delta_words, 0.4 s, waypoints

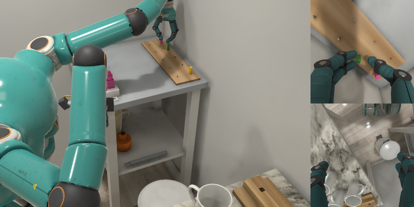R -132 656 705, 0 100 0, 0 0 100, 126, tips 0 -75 146, 12 74 147, -12 74 147. L 58 768 1492, 0 100 -1, -91 1 41, 20, tips 0 19 146, 12 -18 147, -12 -18 147. Base. Camera 847, 1 60 80, 100 -2 0

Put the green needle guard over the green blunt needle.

R right 0 L right 14 down 14 away 17 cw 6 open 1t500500500i500500500m500500500 B500500500
